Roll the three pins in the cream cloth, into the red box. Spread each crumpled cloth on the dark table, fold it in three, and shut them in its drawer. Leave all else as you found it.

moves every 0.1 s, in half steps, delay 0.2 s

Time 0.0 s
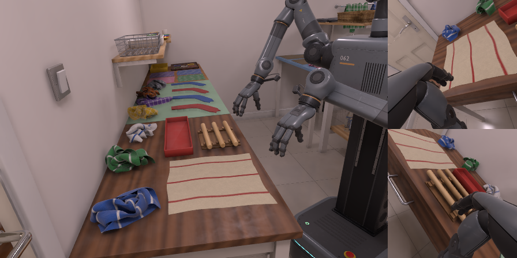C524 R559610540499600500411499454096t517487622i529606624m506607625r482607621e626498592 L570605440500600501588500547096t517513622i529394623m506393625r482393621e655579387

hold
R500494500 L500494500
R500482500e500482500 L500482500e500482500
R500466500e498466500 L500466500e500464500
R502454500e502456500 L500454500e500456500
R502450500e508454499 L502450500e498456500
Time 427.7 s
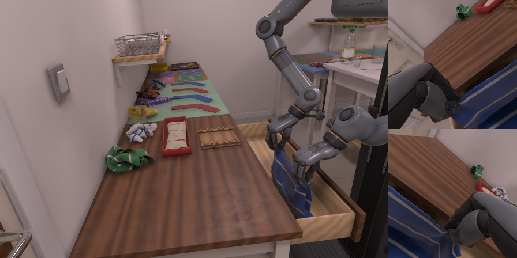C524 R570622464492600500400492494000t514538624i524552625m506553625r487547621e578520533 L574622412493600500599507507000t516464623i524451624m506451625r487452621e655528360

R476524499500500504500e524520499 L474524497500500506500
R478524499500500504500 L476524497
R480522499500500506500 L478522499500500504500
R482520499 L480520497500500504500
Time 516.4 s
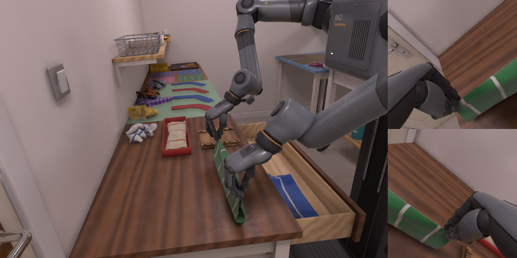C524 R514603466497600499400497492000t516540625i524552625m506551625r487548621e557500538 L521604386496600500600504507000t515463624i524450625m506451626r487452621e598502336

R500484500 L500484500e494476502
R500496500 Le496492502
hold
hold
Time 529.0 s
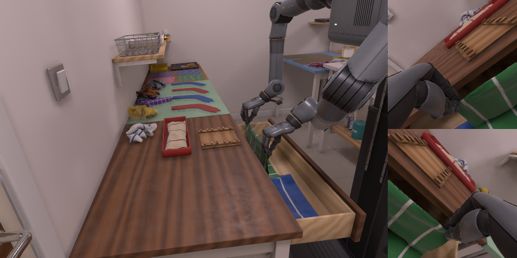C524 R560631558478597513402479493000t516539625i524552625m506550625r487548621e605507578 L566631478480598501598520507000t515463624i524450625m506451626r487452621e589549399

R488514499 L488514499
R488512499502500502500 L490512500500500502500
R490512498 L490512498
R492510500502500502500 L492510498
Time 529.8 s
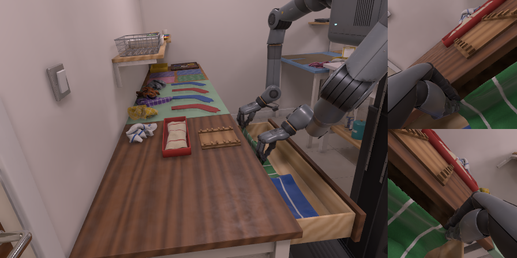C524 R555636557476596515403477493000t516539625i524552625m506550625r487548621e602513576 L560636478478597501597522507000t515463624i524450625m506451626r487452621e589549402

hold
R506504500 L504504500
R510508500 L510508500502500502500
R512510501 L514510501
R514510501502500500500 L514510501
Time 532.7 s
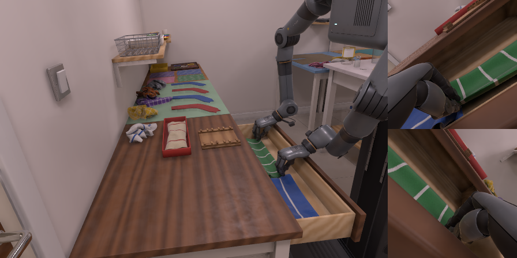C524 R576657559474595519404475493000t516539625i524552625m506550625r487548621e609532568 L581657479474596505596526507000t515463624i524450625m506451626r487452621e615560410

hold
hold
R500498500502500498500t504530487i499483493m500493496r500502500 L502500500500500498500t505472488i499515493m500508495r500498500
R500498500502500496500t502513494i500497498m500503498r499508501 L502500500500500494500t503488495i500501499m500497498r499492501e504502490
R500498500500500494500t501492498i501512500m500514500r498520502 L502500500500500492500t502506499i501487500m500485499r498480502e507504488
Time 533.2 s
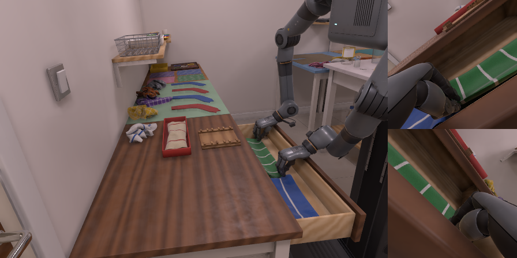C524 R576658559474595519403475493000t516539625i524552625m506550625r487548621e609533567 L582657479474596505596526507000t515463624i524450625m506451626r487452621e616560410

R502498500500500494500t501485499i501513499m500518501r499516501 L502498498500500494500t501513500i502482500m500482500r499484501e505502488
R502496500500500494500t502483499i502518498m500514500r499509499 L502496500500500494500t501517500i502482499m500486500r499492499e500500490
R502496500500500494500t500490500i501511499r499505499 L502496500500500492500t500510500i501491500m500493500r500495499
R502494500500500492500i500505500 L502496500500500492500t500503500i500498500
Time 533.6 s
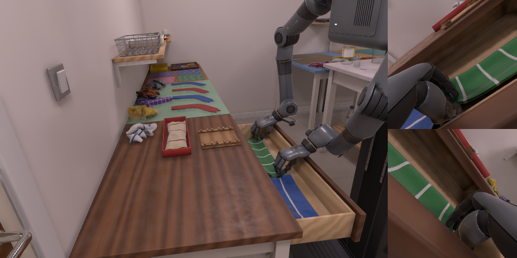C524 R577657559478596519403479493017t517530623i525562625m506566625r486565622e609531568 L582657479478597505597521507018t517470624i525436625m506435625r486435622e617561408

R502494500500500492500 L502494500500500494500
R502494500500500494500 L502494500500500494500
R504494500502500494500t500501500 L502494500500500494500
R504492498500500492500 L504492500500500492500
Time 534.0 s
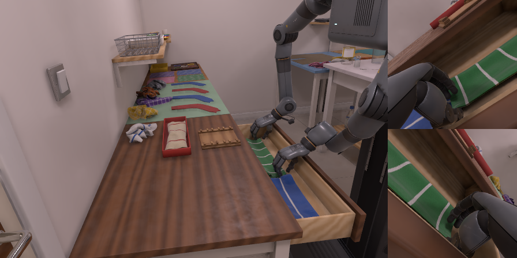C524 R577656559483597520402484493029t517524623i526570624m506569624r485569621e608529570 L583656480484599506599516507029t517476624i526431625m506431625r485431621e616561406

R504492500500500492500 L504490500500500492500
R502494500
hold
hold
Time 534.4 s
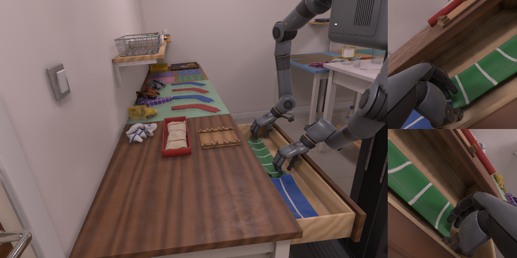C524 R578655559488597520401489493029t517525623i526569624m506569624r485569621e607526571 L584655480489599506599510507028t517476624i526431625m506431625r485431621e615561403

hold
R500486500498500494500 L500484500502500494500
R498470500499500488500 L498470500503500488500
R496460502498500490500e489454520 L496460500500500490500
R496458500498500494500e491456518 L496456500
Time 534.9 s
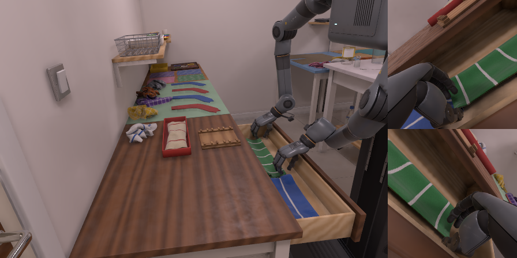C524 R578654559489597520401490493029t517525623i526569624m506569624r485569621e607524572 L584654480490599506599510507028t517476624i526431625m506431625r485431621e615561402

R492454500498500500500 L492454500
R486452499498500504500 L486452499498500502500
R480450499498500506500 L482450499498500506500e483492485
R476450499498500506500 L478450499498500506500
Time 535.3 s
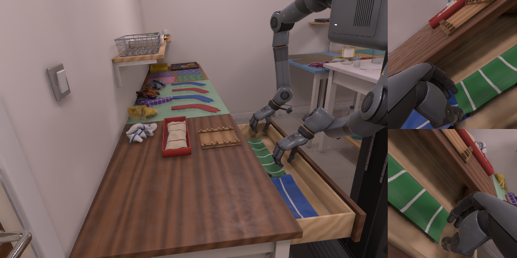C524 R577646559495598519400496493029t517525623i526569624m506569624r485569621e605514576 L583645480495600507600504507028t517476624i526431625m506431625r485431621e613560396

R474450499498500506500 L474450497498500506500
R472450497498500504500 L472450497498500506500
R470452497498500504500 L470452499498500506500
R470452499496500506500 L468452499498500506500
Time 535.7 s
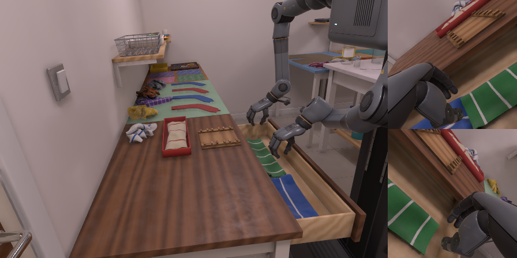C524 R572633559490598517401491493029t517525623i526569624m506569624r485569621e607505579 L578633479491599505599508507028t517476624i526431625m506431625r485431621e609559393

R466454498496500506500 L468454499496500504500e476490495
R466458498498500504500 L466458498496500504500
R462460498498500504500 L464460498496500504500
R464462498498500504500 L464462496498498504500
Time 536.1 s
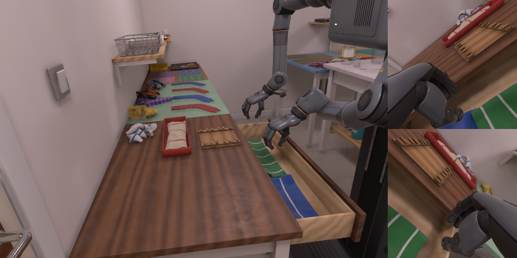C524 R566623558487598515401488493029t517525623i526569624m506569624r485569621e609497581 L572623479488599503599512507028t517476624i526431625m506431625r485431621e605557391

R466464496498500506500 L464464496498498506500
R466468498e496480500 L466470496e492496498
R468474497498498504500 L468474499498500504500e480490501
R470478499 L472478499
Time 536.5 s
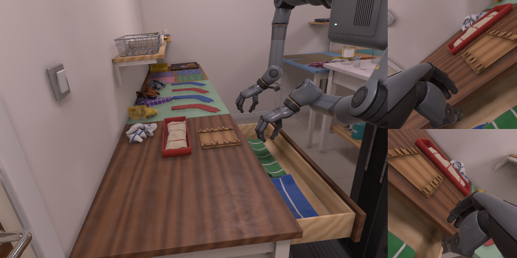C524 R558614558484598514401485493029t517525623i526569624m506569624r485569621e610491582 L563614478484599501599515507028t517476624i526431625m506431625r485431621e602555390

R482488499 L482486499498500502500
hold
hold
hold
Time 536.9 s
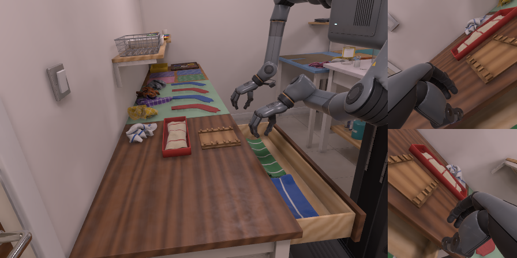C524 R552610558482598513402483493029t517525623i526569624m506569624r485569621e609488582 L558610478483599499598517507028t517476624i526431625m506431625r485431621e599554390

hold
R486494497500502502500 L491492480506500498500
R472488493498502504500 L484484461510502498500
R464484488 L478480447514502499500
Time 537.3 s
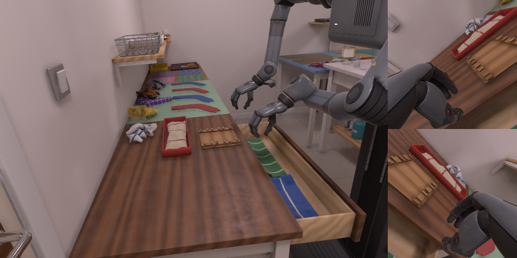C524 R552610557482598513402483493029t517525623i526569624m506569624r485569621e609488582 L558610478482598499598518507028t517476624i526431625m506431625r485431621e599554390

R462482488498500502500 L477478441516502497500e499474422
R460482488496500504500 L475476437518504497500e502466416
R456482490496502506500 L473476437518504497500e508462414
R454482490 L471476433520502497500e514456415
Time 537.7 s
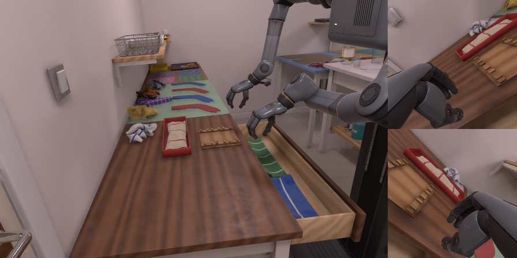C524 R545607556480597511402481494029t517525623i526569624m506569624r485569621e608488581 L554606468484598509599515507028t517476624i526431625m506431625r485431621e599550376

R454482490498500504500 L469476429522502497500e520450415
R452482488496500506500 L467474426524502497500e526444417
R452484488496502506500 L467474424524502497500e529438423
R451484486496502504500 L465476424524502497500e533438431
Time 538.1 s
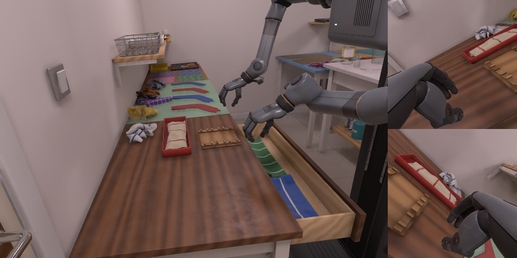C524 R535603553477597509403477495029t517525623i526569624m506569624r485569621e606488581 L547600454487596524599512507028t517476624i526431625m506431625r485431621e601540357

R450486488496502504500 L463478424526502499500e537438438
R452488488496502506500 L463478424528502499500
R452490488 L463478422528502497500
R452490488498502504500 L463478424528502497500
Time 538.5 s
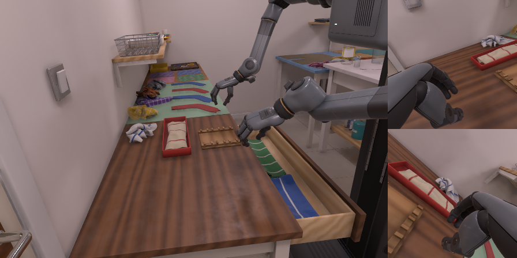C524 R524600550474596506403474497029t517525623i526569624m506569624r485569621e603489580 L540595438489590542599509507028t517476624i526431625m506431625r485431621e608527342

R454490488496502506500 L463480426530502497500
R456490490 L465482430530502499500
R458492490498500504500e474504489 L465484432528502499500
R458492490498502504500e476506489 L467486434528500497500
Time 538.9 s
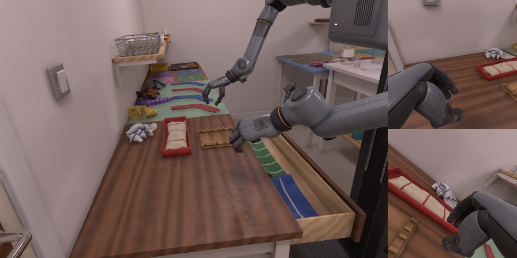C524 R514597548471596504404471499029t517525623i526569624m506569624r485569621e599491578 L532590422492579560600505507028t517476624i526431625m506431625r485431621e617519335

R460494490498502504500e482510491 L467486438528500497500
R466496490498502504500e482512491 L469488443526500499500
R468496493498500504500 L470488447524500499500
R472496493498500504500 L474488453522500499500
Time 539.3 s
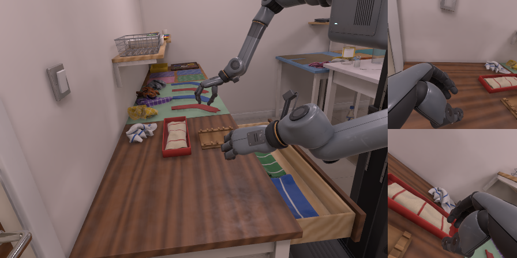C524 R506596546469595502405469500029t517525623i526569624m506569624r485569621e594493576 L525586409493567574600502507028t517476624i526431625m506431625r485431621e624521335

R476496493 L478492459518500499500
R486498495498502502500 L485496477510500500500
L494498492
R500500500500500500500
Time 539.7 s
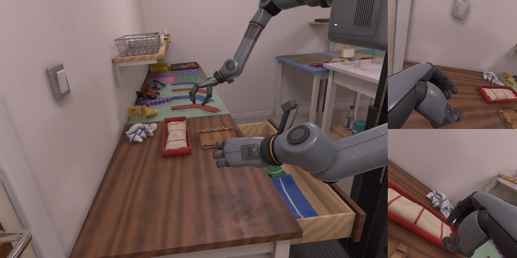C524 R499595544466594501406466501029t517525623i526569624m506569624r485569621e591495575 L520583398494553585600500507028t517476624i526431625m506431625r485431621e624523336

L502500500500500500500
hold
hold
hold
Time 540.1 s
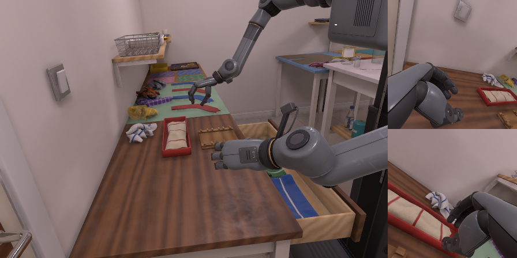C524 R498595544466594501406466502029t517525623i526569624m506569624r485569621e591495574 L518583396494550586600500507028t517476624i526431625m506431625r485431621e623524336

hold
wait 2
Re502500502 Le502506498
hold
R500498500e506504504 Le502506494
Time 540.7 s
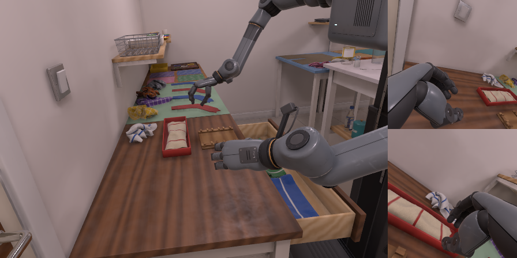C524 R498595544466594501406466502029t517525623i526569624m506569624r485569621e591495574 L518583396494550586600500507028t517476624i526431625m506431625r485431621e623524336

Re508506504 L500496502e502506492
Re508508504 Le502508492
Re508506504 Le502506492
Re510510504 Le502508490
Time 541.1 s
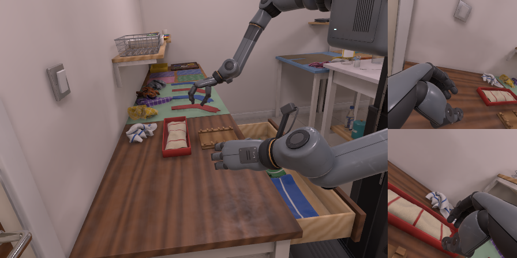C524 R498595543466594501406466502029t517525623i526569624m506569624r485569621e592496575 L518583397494550586600500507028t517476624i526431625m506431625r485431621e624525335

Re512512507 Le502510490
Re512512507 Le502510490
Re512512505 Le502510490
Re514514505 Le502512490
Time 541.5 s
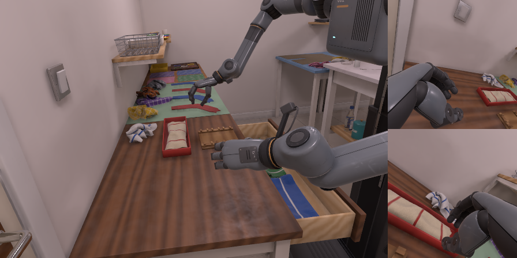C524 R498595543466594501406466502029t517525623i526569624m506569624r485569621e594498576 L518583397494550586600500507028t517476624i526431625m506431625r485431621e624527333

R500498500e516516505 Le502510490
Re516516505 Le502510490
Re516518505 Le502512492
R498498500e516518505 Le502510492
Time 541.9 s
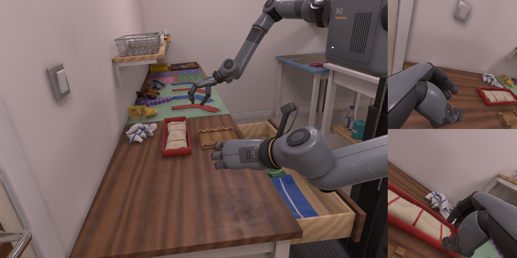C524 R498595543466594501406466502029t517525623i526569624m506569624r485569621e597501577 L518582397494550586600500507028t517476624i526431625m506431625r485431621e625530331

Re516518503 Le502510492
Re516522503 Le502512494
R500500500e516520503 L500500500e502510494
Re516520503 Le502508494
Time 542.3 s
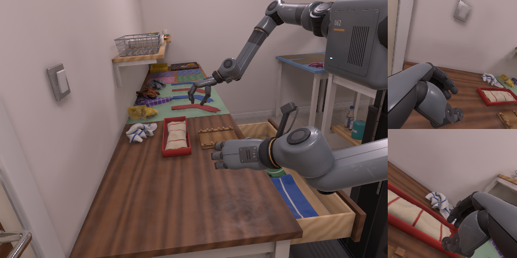C524 R498594544466594501406466502029t517525623i526569624m506569624r485569621e600505578 L518582396494550586600500507028t517476624i526431625m506431625r485431621e625532329

Re518522503 Le502510496
Re518522503 L500500500e502510496
Re516524501 Le502510496
Re518526501 Le502510498
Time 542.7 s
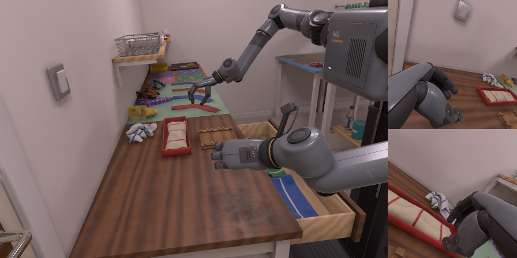C524 R498595544466594501406466502029t517525623i526569624m506569624r485569621e604510579 L518582397494550586600500507028t517476624i526431625m506431625r485431621e626534328

R500500500e518528501 L500500500e504510498
Re520530501 Le504512498
Re518532501 Le504512500
Re516528501 L500500500e504510500
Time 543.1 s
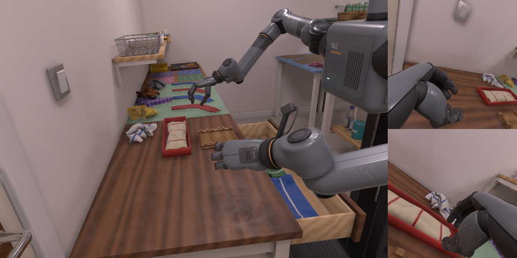C524 R498595544466594500406466502029t517525623i526569624m506569624r485569621e607515579 L518583396494550586600500507028t517476624i526431625m506431625r485431621e626536328

Re512524501 Le502508500
Re510520500 Le502506500
R500502500e508518500 Le502506500
Re506516500 L500502500e502506500
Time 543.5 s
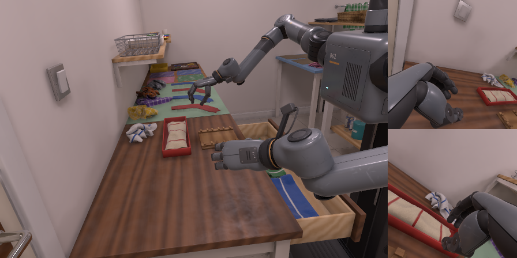C524 R498594544466594500406466502029t517525623i526569624m506569624r485569621e611522579 L518582396494550586600500507028t517476624i526431625m506431625r485431621e627538328

Re504512500 Le502506500
Re504508500 Le502504500
hold
hold
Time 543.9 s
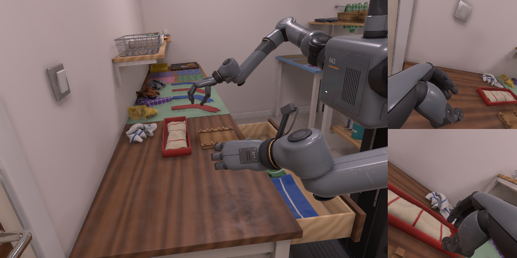C524 R498595544466594500406466502029t517525623i526569624m506569624r485569621e613525579 L518583396494550586600500507028t517476624i526431625m506431625r485431621e627539328

hold
hold
R480502497500500502500
R458504494500500504500
R446504492500500504500
